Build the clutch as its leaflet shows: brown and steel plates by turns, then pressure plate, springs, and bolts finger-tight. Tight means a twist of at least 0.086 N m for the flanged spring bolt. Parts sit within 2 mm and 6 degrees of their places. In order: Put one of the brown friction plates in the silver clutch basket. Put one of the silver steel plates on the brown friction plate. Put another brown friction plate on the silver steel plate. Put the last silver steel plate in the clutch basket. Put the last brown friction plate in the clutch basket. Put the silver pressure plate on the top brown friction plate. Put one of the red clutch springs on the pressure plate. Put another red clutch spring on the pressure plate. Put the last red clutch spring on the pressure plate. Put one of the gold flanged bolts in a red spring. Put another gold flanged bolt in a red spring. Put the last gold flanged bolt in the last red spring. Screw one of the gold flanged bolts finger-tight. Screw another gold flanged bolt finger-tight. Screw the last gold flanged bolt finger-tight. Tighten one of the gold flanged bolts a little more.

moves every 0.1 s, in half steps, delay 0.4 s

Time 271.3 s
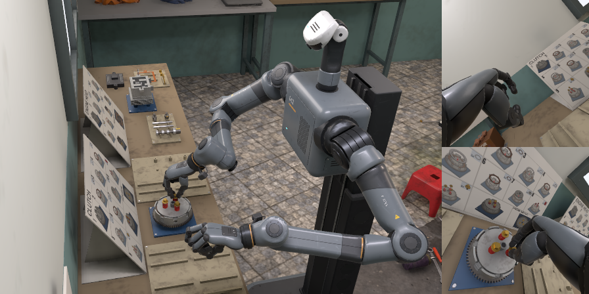C534 R469763575494600501402494519004t516536623i524555625m506557626r486543557e511728659 L490737485435576496576565504013t517474608i526433610m506456575r487460567e628723480

R500482498500488500500t500500499m500501500
R500478500498464500500t500495500i501506500m500505499r500500501
R500482500498426500500t500491500i501511500m500509499r500498504
R498488500500396500500m500507499r500499505e504442587
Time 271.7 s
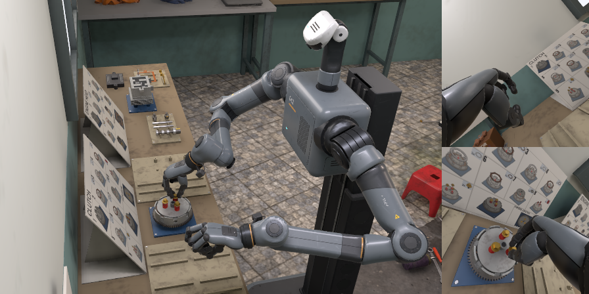C534 R469763575499600500402499518007t516535624i524557625m506558626r486543558e511728659 L490736485435576496575565504013t517474608i526433610m506456575r487460567e628723480

R492492497500386500500r500499505e501430578
R489494493498388500500i500501500r500499505e495430556
R487496489496396500500e487434533
R487498491496404500500m500499500
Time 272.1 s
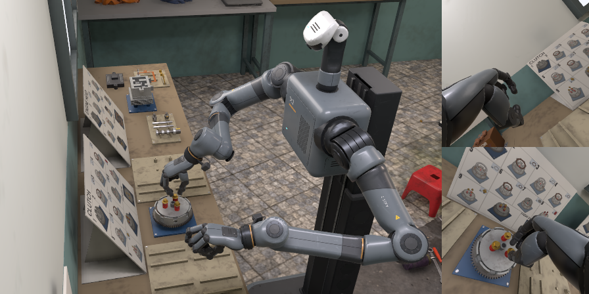C534 R469759574500600500401500487017t516531624i525562624m506564625r487542559e511723667 L490737484435576496575565504013t517474608i526433610m506456575r487460567e628723480

R487498493498408500500r500500501
R485498493498412502500
R485498491498410500500t501500500
R487498491498404500500
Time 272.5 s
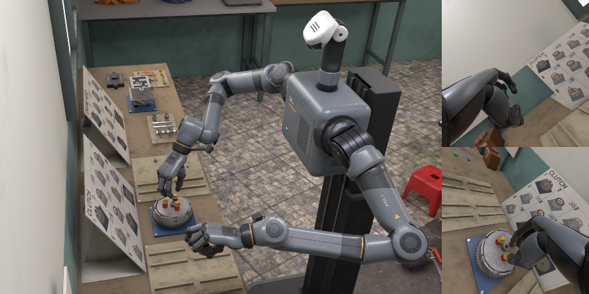C534 R467758573500600501443501418025t516526624i525567624m506568625r487540565e509709679 L490736485435576496575565504013t517474608i526433610m506456575r487460567e628723480

R487500487498400500500
R485502487500394500500
R487502487500388500500
R491502489502384500500
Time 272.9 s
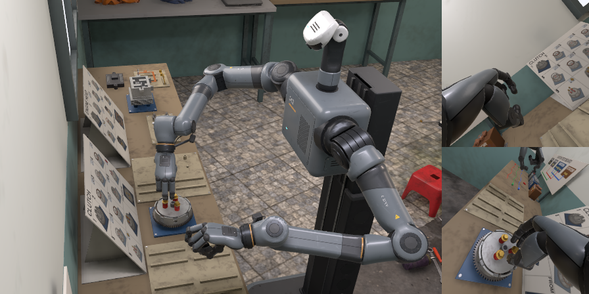C534 R464758571499600501509501400024t516526624i525567624m506567624r487540566e502701673 L490736485435576496575565504013t517474608i526433610m506456575r487460567e628723480

R495504493502388500500
R498504498502408500500
R502504500502434500500
R502502502502466500500
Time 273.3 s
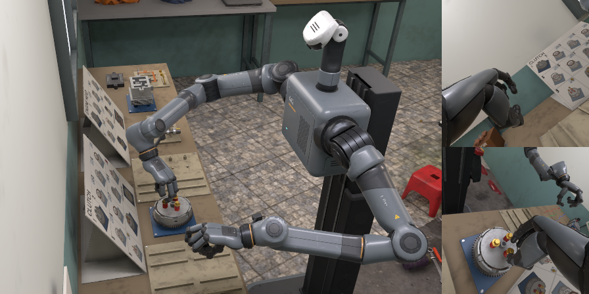C534 R461758569499600499578500437024t517526624i525567624m506567624r487540566e495702650 L490736485435576496576565504013t517474608i526433610m506456575r487460567e628723480

hold
R500500502502498500500
hold
R498500500t500503500i500498500m500498500
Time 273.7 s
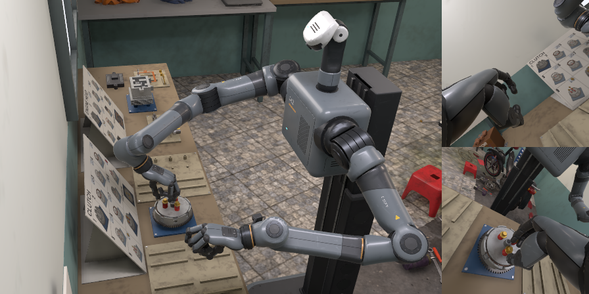C534 R461759568500600499600500501024t517526624i525567624m506567624r487540566e494699629 L490737484435576496576565504013t517474608i526433610m506456575r487460567e628723480

R498506504501498494500t500504499i500499500
R497512506501498490500t500509498i500497500m500496499r500500498
R498512504t500504500i500496500m500495500r500500501
R500508502500500498500r500500501
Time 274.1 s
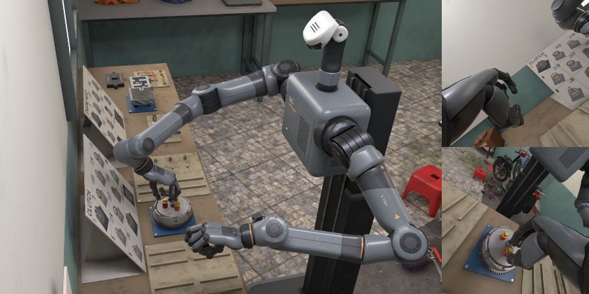C534 R461759568500600500600500506024t517526624i525567624m506567624r487540566e494699627 L490736485435576496576565504013t517474608i526433610m506456575r487460567e628723480

R502506500t500500501i500496500m500496500
R500504500500502500500t500503500i500496500m500501500
Rt500504500i500496500m500501500
R500500500500502500500t500504500i500496500
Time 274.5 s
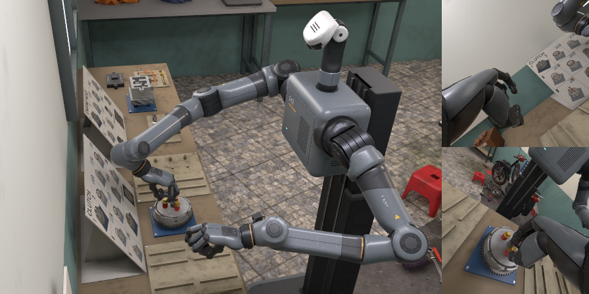C534 R461761569505600501600495507016t517532622i525565624m506564624r487540565e495699624 L490737485435576496576565504013t517474608i526433610m506456575r487460567e628723480

R500500500500502500500t500499500i500496500
R502500502500508500500i500495500e495496510
R502500502500526500500i499495500e493498529
R500500502500548500500t500502500i500498500m500499500
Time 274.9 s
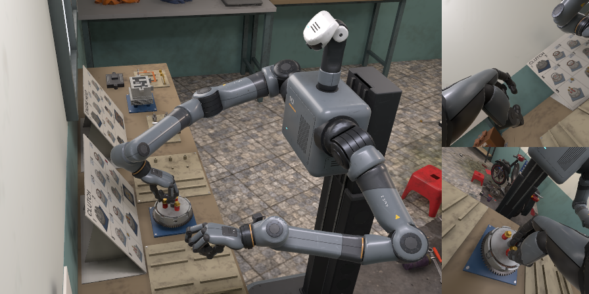C534 R461762569505600500600495506010t517534623i525559624m506562625r487540567e495700623 L490736485435576496575565504013t517474608i526433610m506456575r487460567e628723480

R500502502500576500500t501508498i500497498m500496499r500500498
R502500502498600500500t501509498i500497498r500500497
R502500500498610500500t500506499e515518634
R502500500498610498500t500506499i500496499r500500497
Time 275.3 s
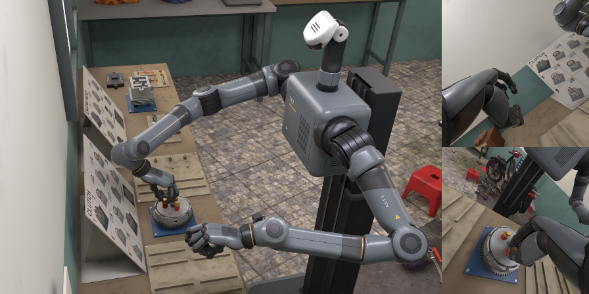C534 R461762569505600500600495496009t517533623i524556625m506562625r487540567e494699626 L490736485435576496575565504013t517474608i526433610m506456575r487460567e628723480

R502500500498604498500t500506498i500495498m500495498
R502500500500600500500t501508497
R500500500500594500500t501509497i499494498m500494498r500501498
R500500500498586500500t501510497i499493498m500493498
